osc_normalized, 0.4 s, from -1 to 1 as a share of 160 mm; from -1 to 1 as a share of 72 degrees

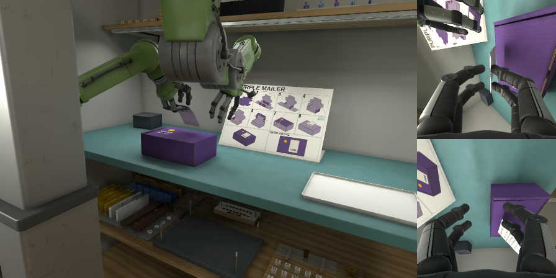R 583 -27 156, 1 34 -94, -100 2 0, 60, tips 18 -38 147, 18 38 147, -18 38 146, -18 -38 147. L 477 78 201, 80 5 -60, -60 18 -78, 8, tips 19 14 145, 18 -10 144, -18 -11 144, -18 17 145. Base. Camera -310 -454 320, 85 46 -25, 48 -88 3

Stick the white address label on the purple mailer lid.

[-0.002, -0.005, 0.000, 0.000, 0.000, 0.000, 0.04, 0.000, 0.000, 0.000, 0.000, 0.000, 0.000, 0.000, 0.000, 0.000, 0.000, 0.000, 0.000, 0.003, -0.006, -0.002, -0.001, 0.000, -0.002, 1.00, 0.000, -0.046, -0.022, 0.000, 0.062, -0.030, 0.000, 0.062, -0.027, 0.000, -0.071, -0.031, 0.000, 0.000, 0.000]
